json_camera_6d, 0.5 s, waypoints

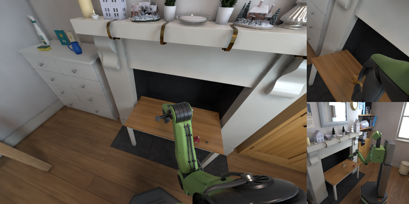R 64 92 614, -5 67 74, -10 -74 67, 2, tips 18 34 106, 18 57 108, 6 45 65, -10 42 57. Base. Head -14 45. Camera 847, 0 -71 -70
{"arm": {"position": [0.064, 0.092, 0.614], "rotation": [-0.994, 0.039, -0.105, -0.099, -0.740, 0.666], "gripper": 0.002, "thumb": [0.018, 0.034, 0.106], "index": [0.018, 0.057, 0.108], "middle": [0.006, 0.045, 0.065], "ring": [-0.010, 0.042, 0.057]}, "base": [0.000, 0.000, 0.000], "head": [-0.249, 0.781]}

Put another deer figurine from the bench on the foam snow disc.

{"arm": {"position": [0.064, 0.007, 0.530], "rotation": [-0.994, 0.039, -0.106, -0.100, -0.739, 0.666], "gripper": 0.000, "thumb": [0.018, 0.037, 0.104], "index": [0.019, 0.053, 0.105], "middle": [0.007, 0.045, 0.065], "ring": [-0.010, 0.043, 0.057]}, "base": [0.000, 0.000, 0.000], "head": [-0.248, 0.779]}
